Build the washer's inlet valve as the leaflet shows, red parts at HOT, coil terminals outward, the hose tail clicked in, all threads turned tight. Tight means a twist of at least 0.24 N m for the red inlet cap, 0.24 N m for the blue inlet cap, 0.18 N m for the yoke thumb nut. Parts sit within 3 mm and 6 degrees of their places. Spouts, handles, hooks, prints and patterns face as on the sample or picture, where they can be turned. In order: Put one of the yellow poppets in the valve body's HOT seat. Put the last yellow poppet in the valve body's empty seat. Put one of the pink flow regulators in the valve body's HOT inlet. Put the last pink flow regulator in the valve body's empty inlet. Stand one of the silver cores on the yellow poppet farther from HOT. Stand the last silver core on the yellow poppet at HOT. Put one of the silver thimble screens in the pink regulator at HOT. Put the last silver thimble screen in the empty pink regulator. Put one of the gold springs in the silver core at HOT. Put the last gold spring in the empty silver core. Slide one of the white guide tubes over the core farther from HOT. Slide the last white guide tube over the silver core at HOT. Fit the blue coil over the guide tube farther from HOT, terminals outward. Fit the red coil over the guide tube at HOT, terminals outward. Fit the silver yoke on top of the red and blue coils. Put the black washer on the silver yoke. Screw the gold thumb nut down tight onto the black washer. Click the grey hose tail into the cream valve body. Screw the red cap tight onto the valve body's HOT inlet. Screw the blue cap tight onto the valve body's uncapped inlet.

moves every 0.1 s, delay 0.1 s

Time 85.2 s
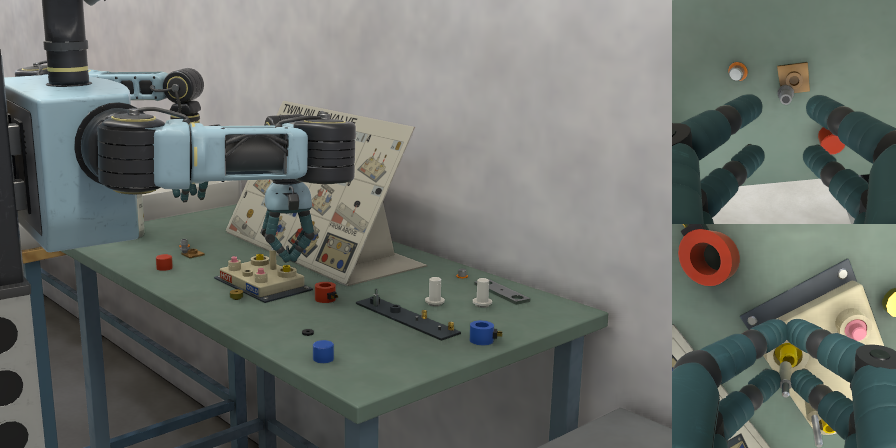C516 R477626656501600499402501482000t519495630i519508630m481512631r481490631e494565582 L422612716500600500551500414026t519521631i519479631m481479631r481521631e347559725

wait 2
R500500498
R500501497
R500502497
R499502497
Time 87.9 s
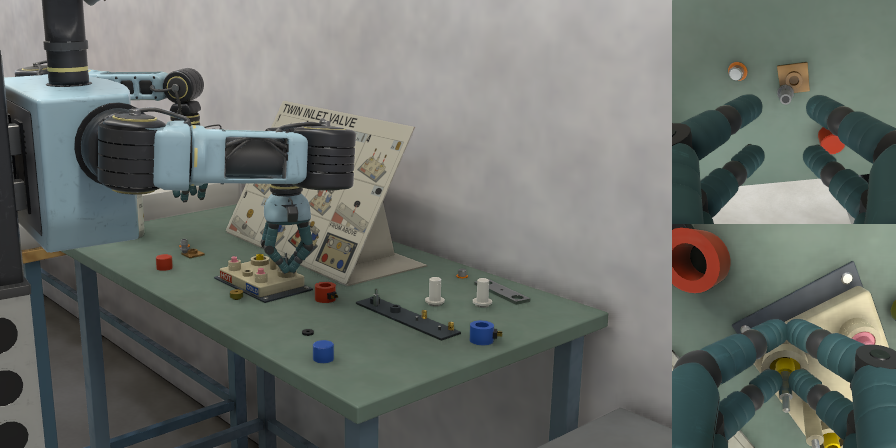C516 R477631655501600499402501482000t519495630i519508630m481511631r481491631e494567582 L422612716500600500551500414026t519521631i519479631m481479631r481521631e347559725

R500501499t500501500i500498499m500496499r500504499
Rt500496500i500502499m500499499r500500499
Rt500490500i500507500m500503500r500495500
Rt500488500i500509500m500505500r500493500
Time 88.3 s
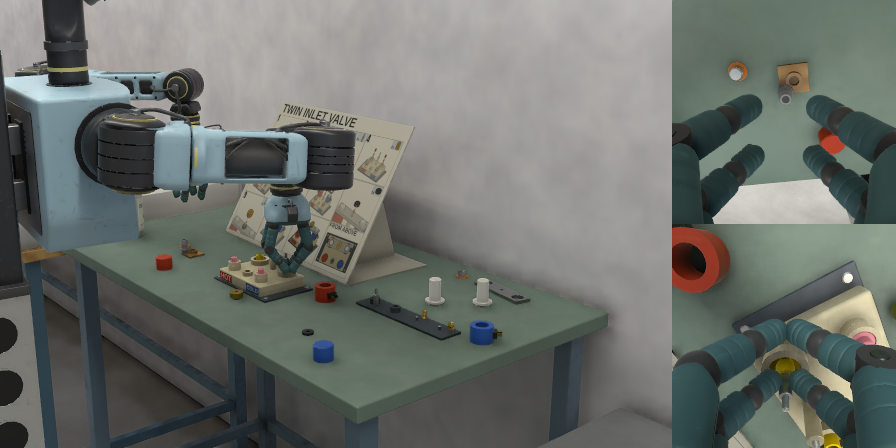C516 R477632656501600499402500482000t519495631i519508630m481511631r481491631e494567582 L422612716500600500551500414026t519521631i519479631m481479631r481521631e347559725

R500497498i500508501m500506500
R499492498t500496501i500504501m500504501
R499485498
R500480499
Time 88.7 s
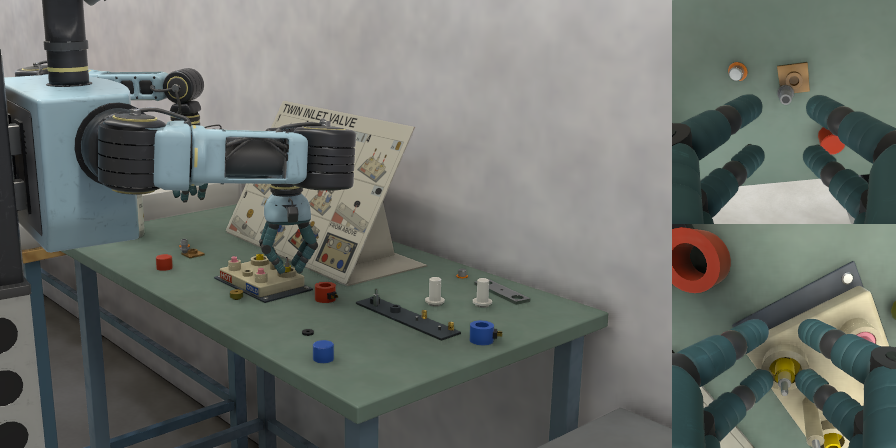C516 R477631656501600499402500482017t519483631i519516631m481515631r481485631e494567582 L422612716500600500551500414026t519521631i519479631m481479631r481521631e347559725

R500480499
R500484499t500501500i500499500
R500490499
hold
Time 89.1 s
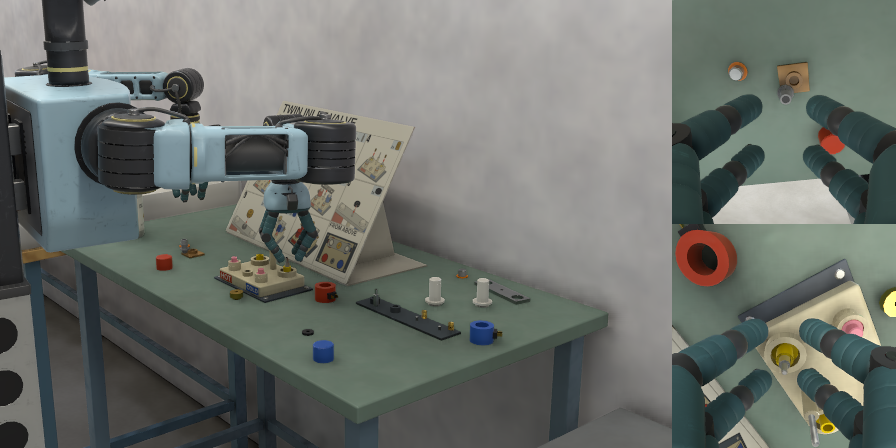C516 R477625655501600499402501482018t519483631i519517631m481517632r481484631e494565582 L422612716500600500551500414026t519521631i519479631m481479631r481521631e347559725

R500497499
hold
hold
hold
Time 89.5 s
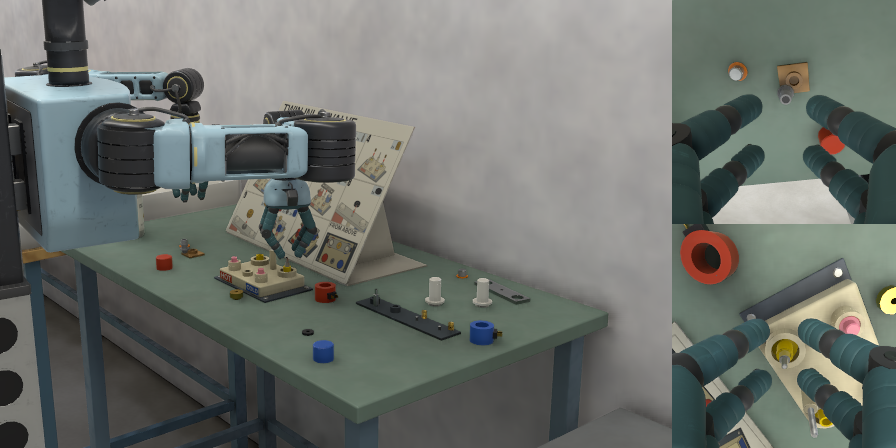C516 R477624656501600499402500482016t519484631i519516631m481517632r481484631e494564582 L422612716500600500551500414026t519521631i519479631m481479631r481521631e347559725

R502497497t500499500i500501500m500501500r500499500
R507495496500501500500
R517493491500502500500
R528494486500503500500i500501500r500499500
R539495481500505500500
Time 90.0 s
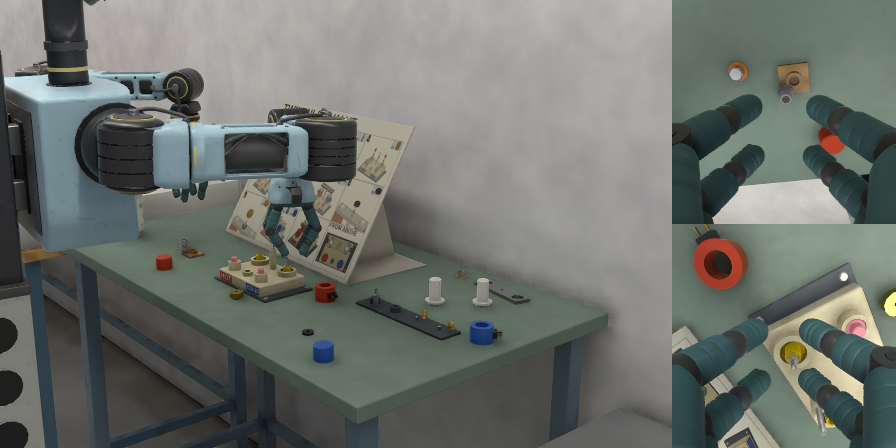C516 R480623654501600499401500483018t519483631i519517631m481517632r481483631e495563580 L422612716500600500551500414026t519521631i519479631m481479631r481521631e347559725

R548496477501506500500
R553498475501507500500
R555500473501507500500
R556503473500507500500
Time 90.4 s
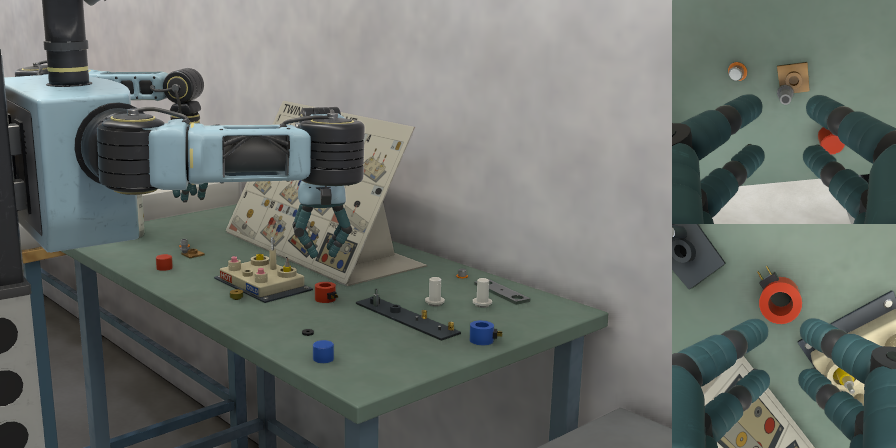C516 R495622647500600500401500489018t519483631i519518631m481518632r481482631e497563572 L422612716500600500551500414026t519521631i519479631m481479631r481521631e347559725

R555506474500507500500
R548512477500506500500
R539517481500505500500
R525518487
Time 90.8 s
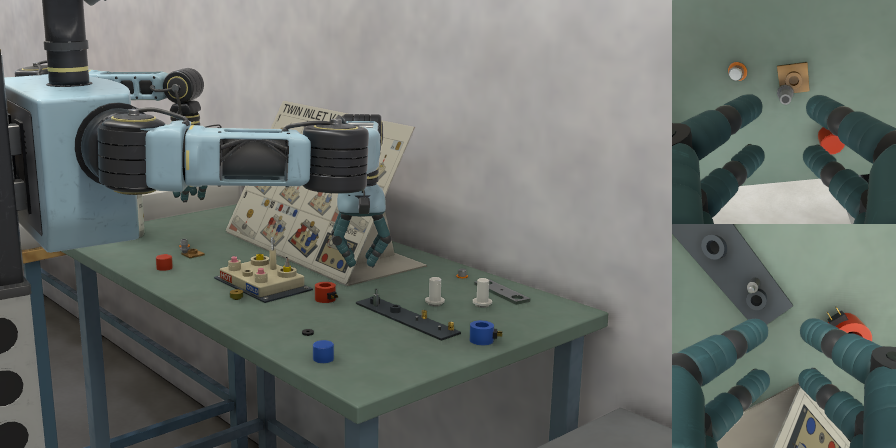C516 R512624640499600500400499496018t519483631i519518631m481518632r481482631e498564565 L422612716500600500551500414026t519521631i519479631m481479631r481521631e346559725

R513516492500502499500
R505511496
hold
hold
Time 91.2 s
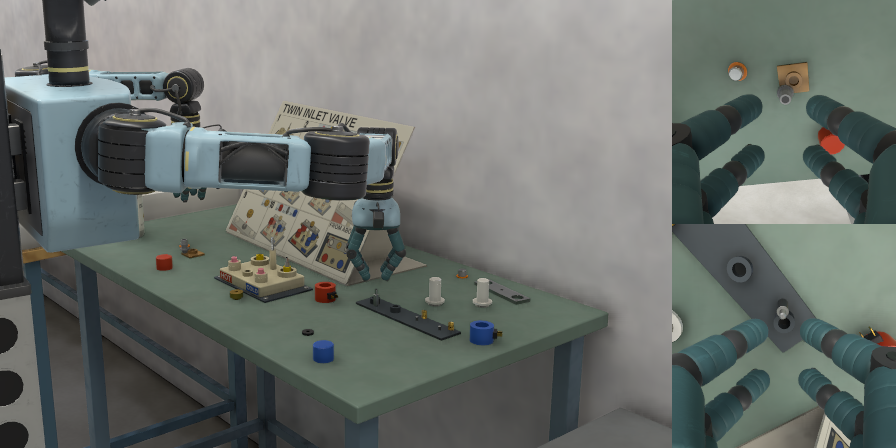C516 R517629637500600500400500499018t519483631i519518631m481518632r481482631e498566563 L422612716500600500551500414026t519521631i519479631m481479631r481521631e346559725

hold
hold
R499501499
R499504499
R499509499
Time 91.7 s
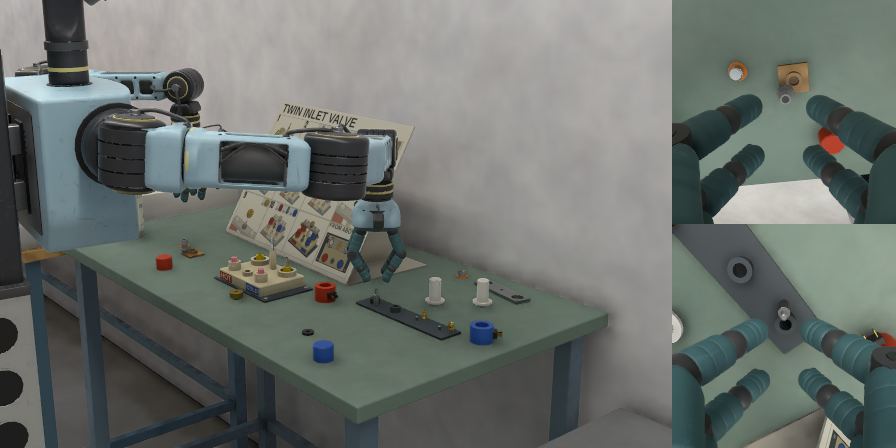C516 R517630637500600500400500499018t519483631i519518631m481518632r481482631e498566563 L422612716500600500551500414026t519521631i519479631m481479631r481521631e346559725

R499514499
R499518499
R499518499
R500515499
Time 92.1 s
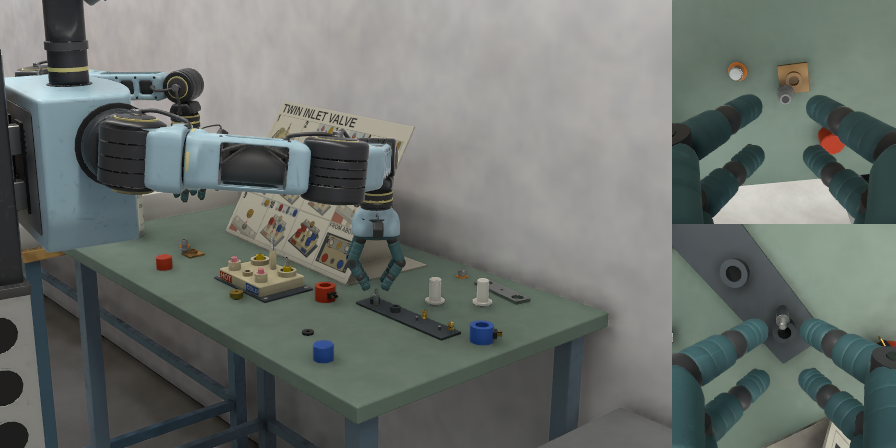C516 R516633637500600500400500499018t519483631i519518631m481518632r481482631e498568564 L422612716500600500551500414026t519521631i519479631m481479631r481521631e346559725

R500511498
hold
hold
hold
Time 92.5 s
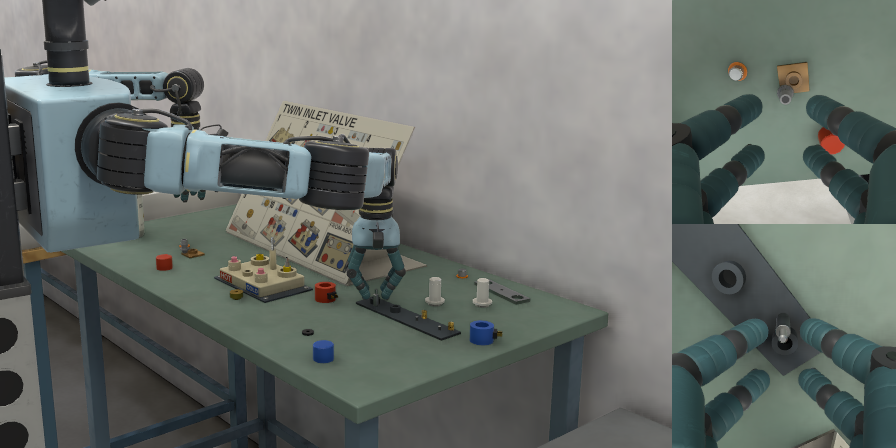C516 R516638637500600500400500499018t519483631i519518631m481518632r481482631e498570564 L422612716500600500551500414026t519521631i519479631m481479631r481521631e346559725

hold
Rt500506500i500495500m500494500r500505500
hold
Rt500506500i500495500m500494500
Rt500506500i500495500m500494500r500505500
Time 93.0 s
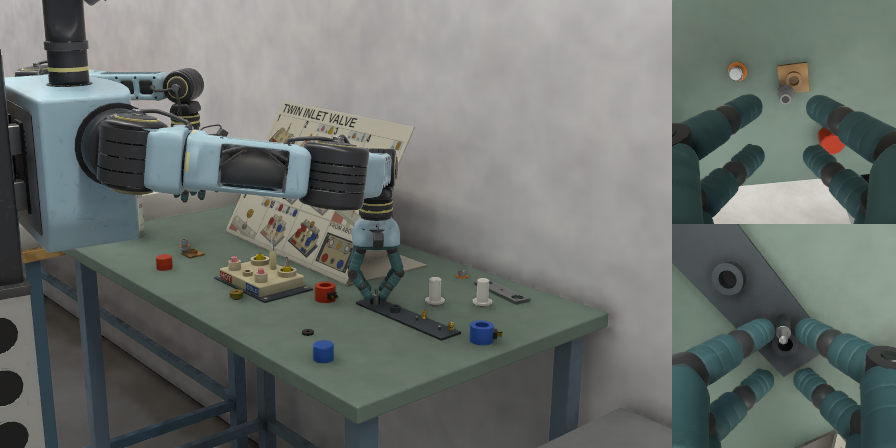C516 R516638637500600500400500499012t519487631i519515631m481514632r481485631e498570564 L422612716500600500551500414026t519521631i519479631m481479631r481521631e346559725

Rt500506500i500495500m500494500r500505500
Rt500501500i500499500m500494500
Rt500500499m500495499r500505500
Rr500505500
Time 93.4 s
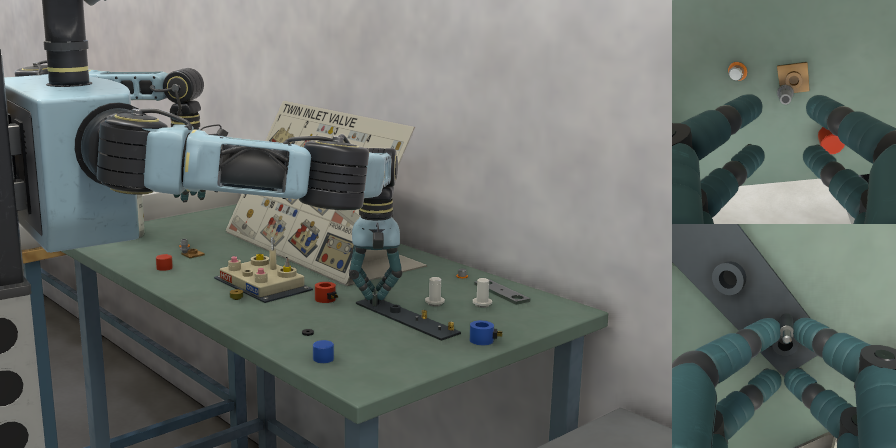C516 R516638637500600500400500499006t519490632i519513632m481507632r481491631e498570564 L422612716500600500551500414026t519521631i519479631m481479631r481521631e346559725

Rr500505500
R499500499t500506498i500493497m500494497r500504498
Rt500507498i500491497m500492497r500505497
R499498499
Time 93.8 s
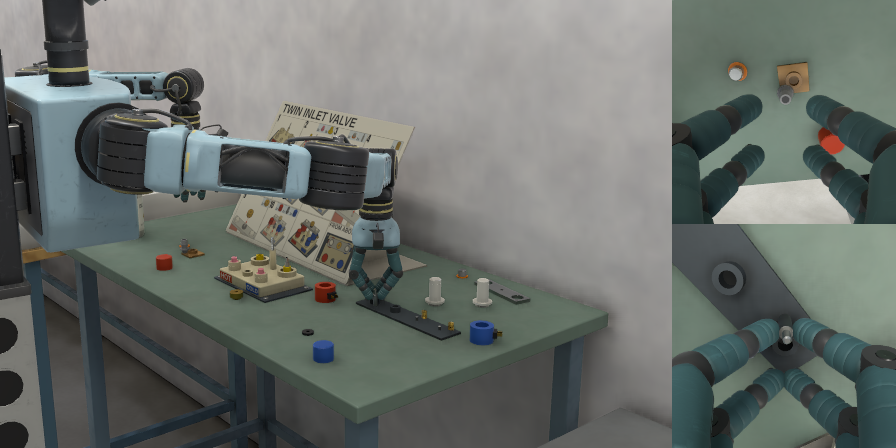C516 R516638637500600500400500499006t519490631i519513632m481506631r481493632e498570564 L422612716500600500551500414026t519521631i519479631m481479631r481521631e346559725

R500495499t500505498m500493497
R500490499
R500486499
R499483499
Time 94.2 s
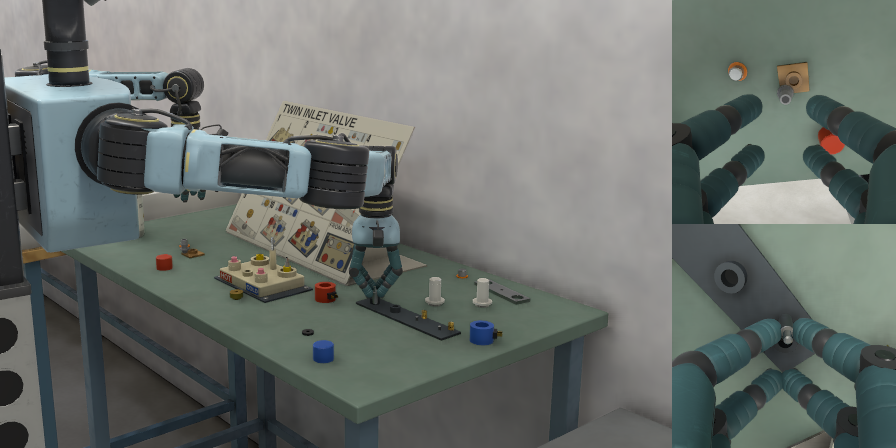C516 R517636637500600500400500499005t519492631i519512632m481505631r481492631e498569564 L422612716500600500551500414026t519521631i519479631m481479631r481521631e346559725

R499482499
R499484499
R500488499
R500493499
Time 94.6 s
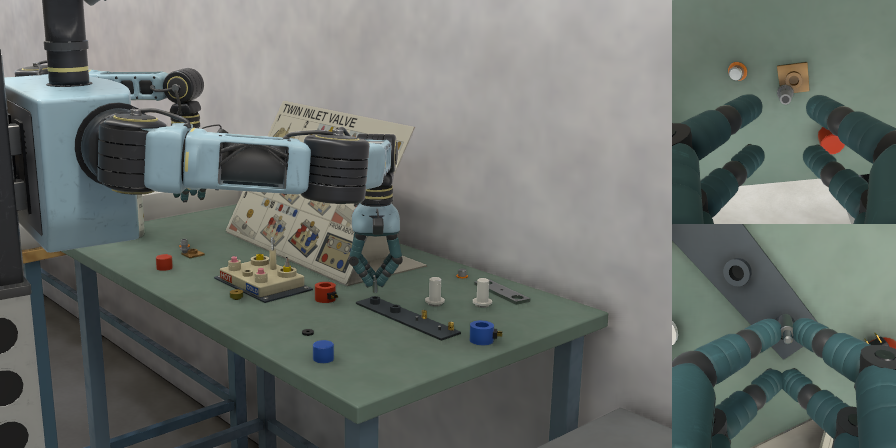C516 R516631637500600500400500499005t519492631i519512632m481505631r481492631e498567563 L422612716500600500551500414026t519521631i519479631m481479631r481521631e346559725

hold
hold
hold
R499494500
R498488502
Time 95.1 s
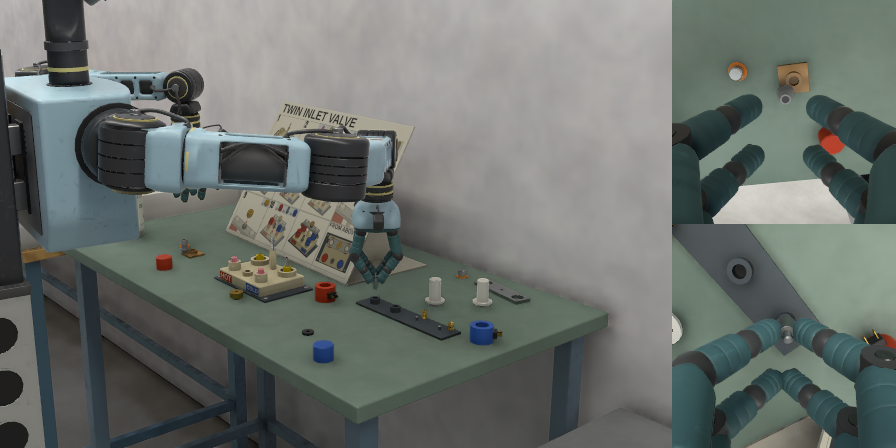C516 R517630637500600500400500499005t519492631i519512632m481505631r481492631e498567563 L422612716500600500551500414026t519521631i519479631m481479631r481521631e346559725

R493481512
R487478524
R480480540
R473485553
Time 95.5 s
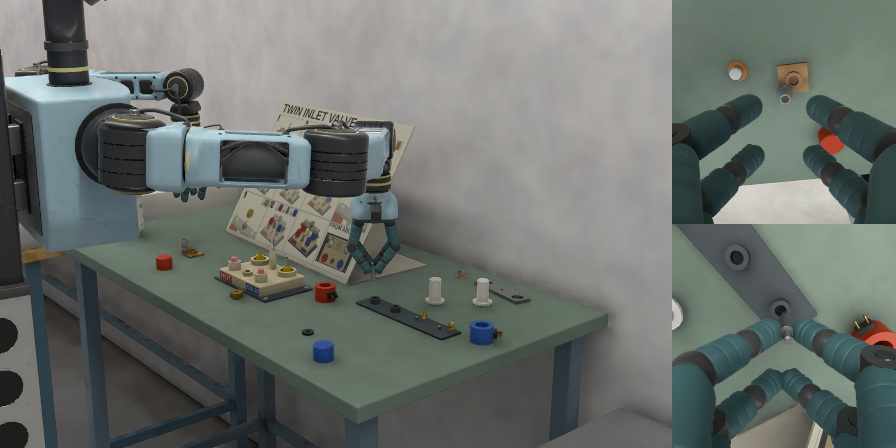C516 R515625640500600500400500499005t519492631i519512632m481505631r481492631e498565566 L422612716500600500551500414026t519521631i519479631m481479631r481521631e346559725

R467491560
R461495562500500501500
R454497558
R448499553
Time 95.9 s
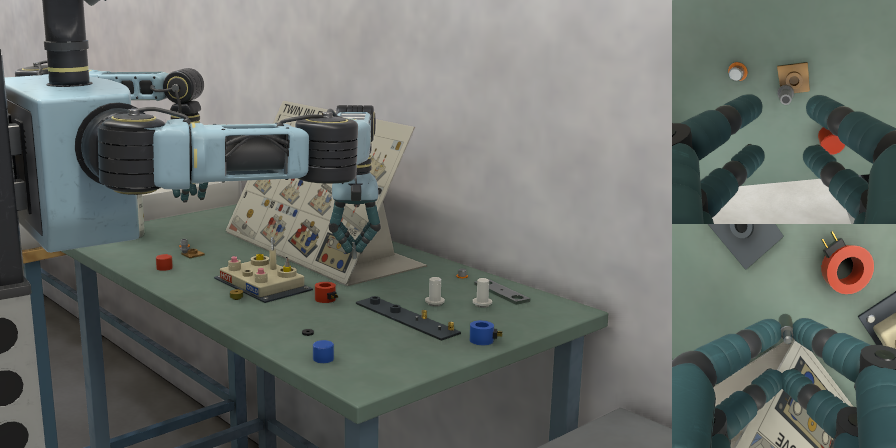C516 R506622658500600499400500499005t519492631i519512632m481505631r481492631e494564583 L422612716500600500551500414026t519521631i519479631m481479631r481521631e347559725

R441499544
R436500536500500500500
R431500529
R431502523
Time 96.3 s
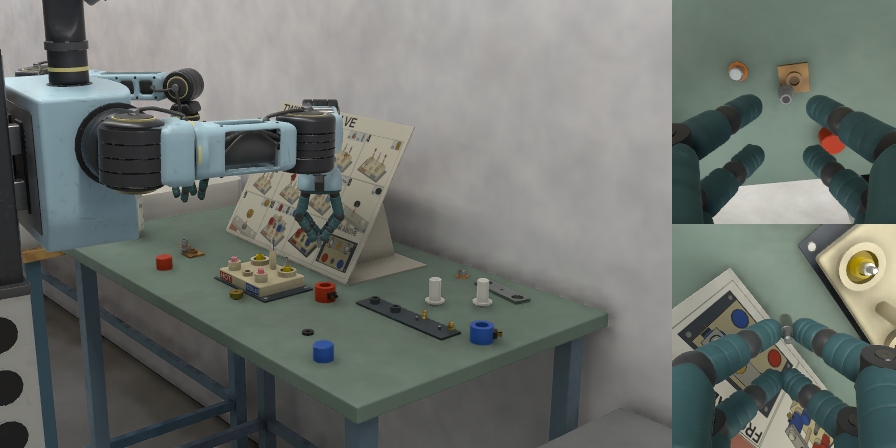C516 R489622674499600499400499499005t519492631i519512632m481505631r481492631e486564598 L422612716500600500551500414026t519521631i519479631m481479631r481521631e347559725

R436506518
R445510513
R461513508
R476513504
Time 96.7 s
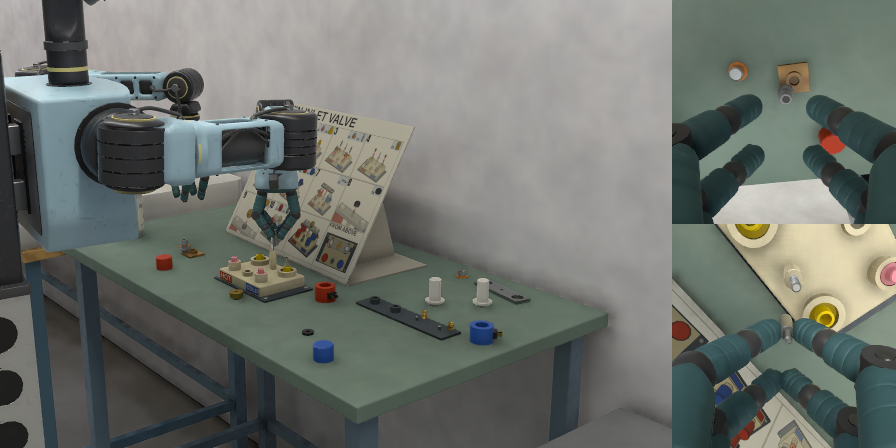C516 R468623681499600498400499499005t519492631i519512632m481505631r481492631e479565606 L422612716500600500551500414026t519521631i519479631m481479631r481521631e347559725

R489510501
hold
R499502499
hold
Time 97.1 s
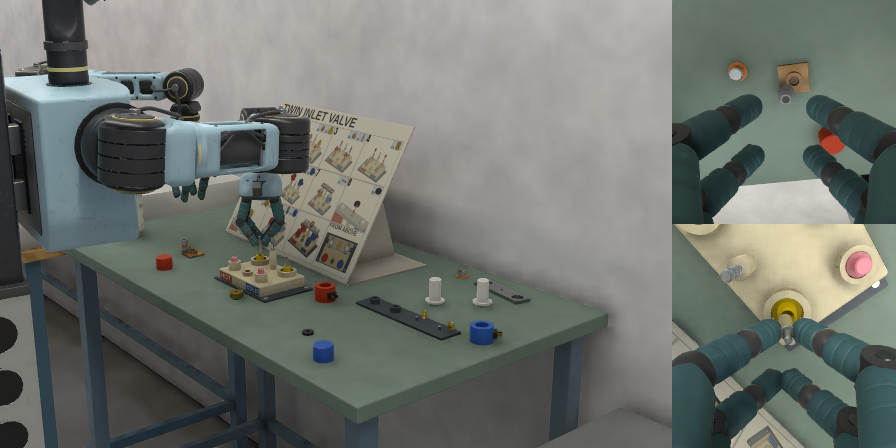C516 R463627683499600499400499499005t519492631i519512632m481505631r481492631e477567608 L422612716500600500551500414026t519521631i519479631m481479631r481521631e347559725

hold
R499500499500500501500
R499501499499500503500
hold
R500502498
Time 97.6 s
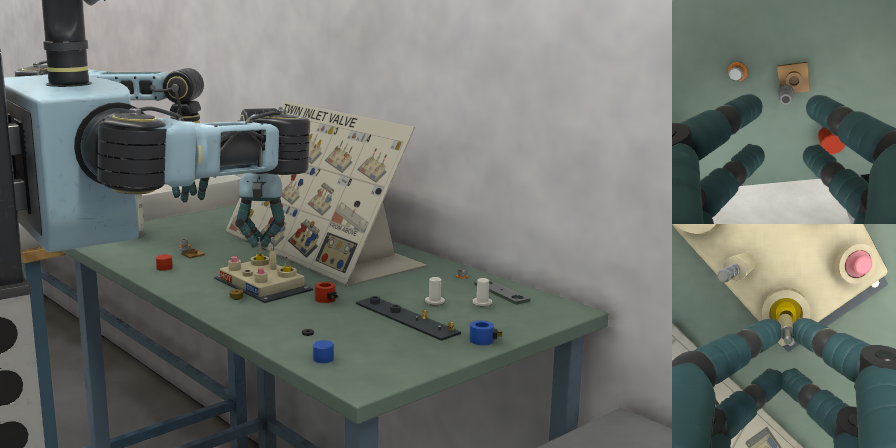C516 R462627683498600499400498499005t519492631i519512632m481505631r481492631e477567609 L422612716500600500551500414026t519521631i519479631m481479631r481521631e347559725

R500502498
R500502498
hold
R500501499i500491496
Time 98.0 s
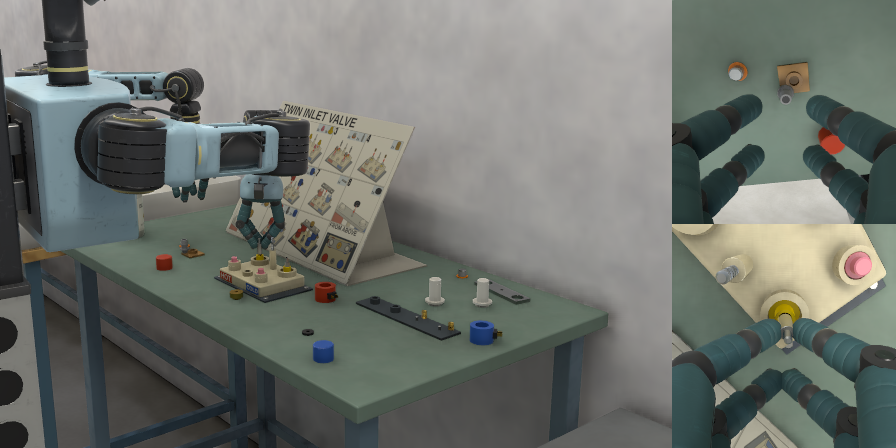C516 R462628683496600498400496499005t519492631i519512632m481505631r481492631e477568609 L422612716500600500551500414026t519521631i519479631m481479631r481521631e347559725

R499501499
hold
hold
hold
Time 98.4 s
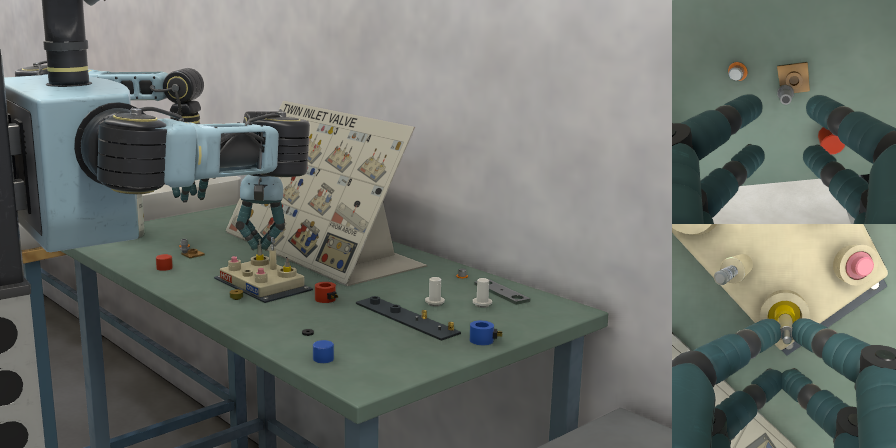C516 R462629683496600498400496499004t519491631i519512631m481505631r481492631e476568609 L422612716500600500551500414026t519521631i519479631m481479631r481521631e347559725

R500501498
R500502498
R500505498
R500507499
R500507499
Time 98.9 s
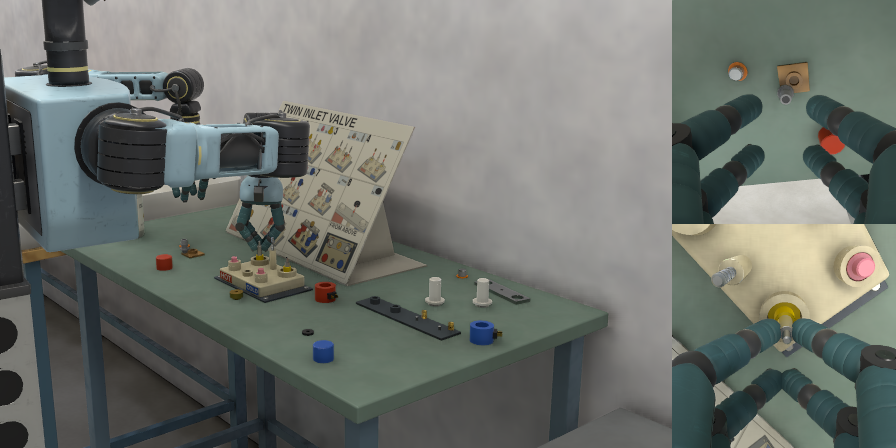C516 R462629683496600498400496499004t519491631i519512631m481505631r481492631e477568609 L422612716500600500551500414026t519521631i519479631m481479631r481521631e347559725

R500505499
R499503499
hold
hold
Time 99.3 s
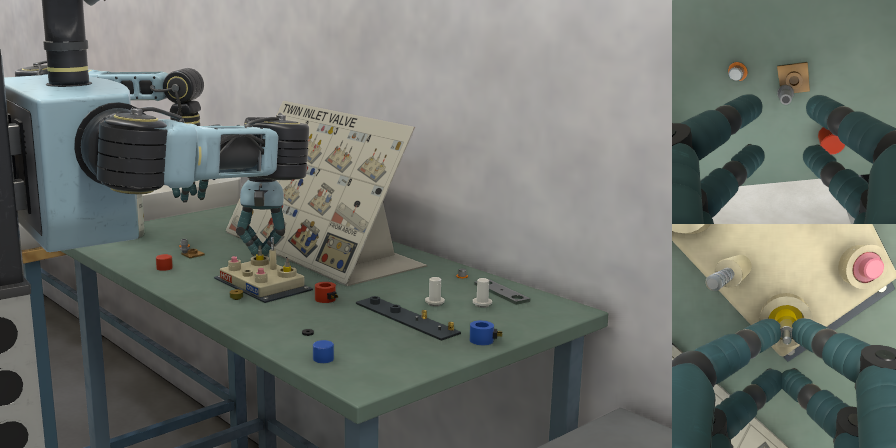C516 R462631683496600498400496499004t519491631i519512631m481505631r481492631e476569609 L422612716500600500551500414026t519521631i519479631m481479631r481521631e347559725

hold
R500500498t500503499i500493498m500495498r500504498
Rt500501499i500498499m500498499r500501499
Rt500499500i500501500m500501500r500499500
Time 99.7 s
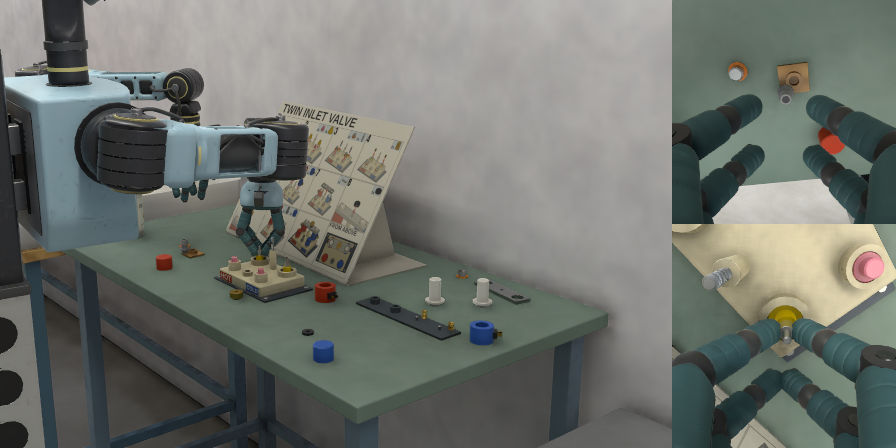C516 R462632683496600498400496499005t519491631i519512631m481505631r481492631e476569609 L422612716500600500551500414026t519521631i519479631m481479631r481521631e347559725

Rt500497500i500503500m500504500r500497500
R499497499t500495500i500505500m500505500r500495500
R499492499t500493500i500507500m500510500r500493500
R499485499t500495500i500504500
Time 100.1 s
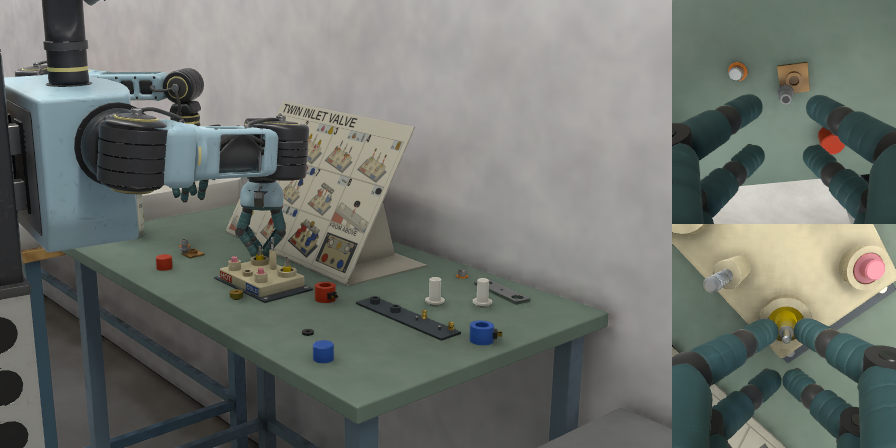C516 R462632683496600498400496499010t519488631i519515631m481508631r481489631e476569609 L422612716500600500551500414026t519521631i519479631m481479631r481521631e347559725

R500480498t500498500i500500499
R500480498i500498500
R500484498
R500490499
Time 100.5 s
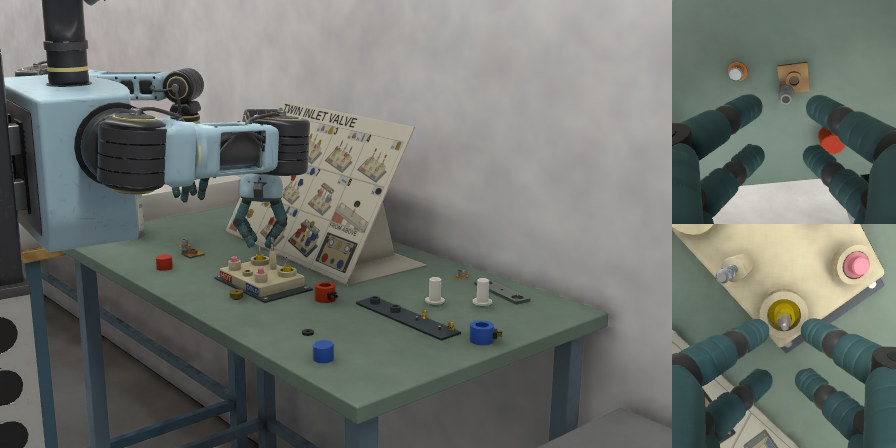C516 R462627683496600498400496499018t519484631i519518631m481516631r481484631e477567608 L422612716500600500551500414026t519521631i519479631m481479631r481521631e347559725

R500494499i500499500
hold
hold
hold
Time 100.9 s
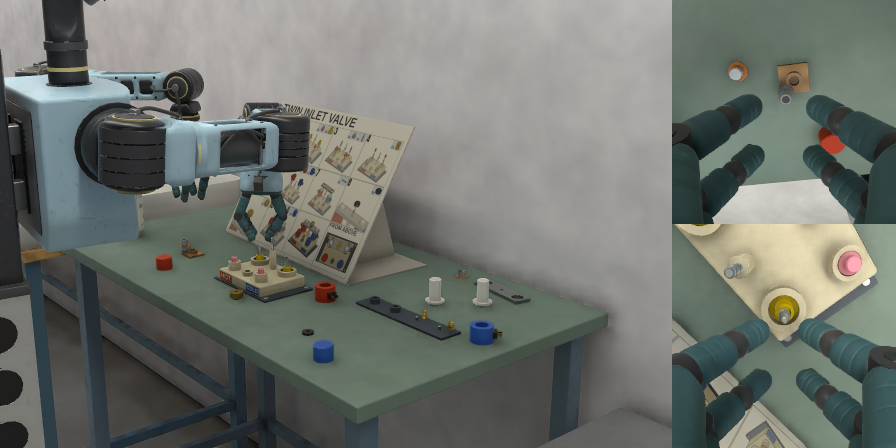C516 R462624683496600498400496499017t519484631i519517631m481516631r481484631e477566609 L422612716500600500551500414026t519521631i519479631m481479631r481521631e347559725

hold
R500495498 L499501500500501501500
R503490498 L497504502499501502500
R513483496 L494509505498503503500
R526480493500500499500 L491514509497504505500
